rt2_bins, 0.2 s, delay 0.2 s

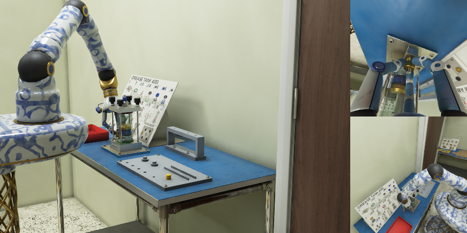R 435 222 56, -1 -38 -93, 99 -15 5, 19, tips 0 -15 145, 17 7 146, -15 12 147. Base. Camera -328 -1491 472, 51 84 -19, 85 -52 0

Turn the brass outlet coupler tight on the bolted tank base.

0 128 128 129 134 96 46 250 128 128 128 128 128 128 128 128 128 128 128 128
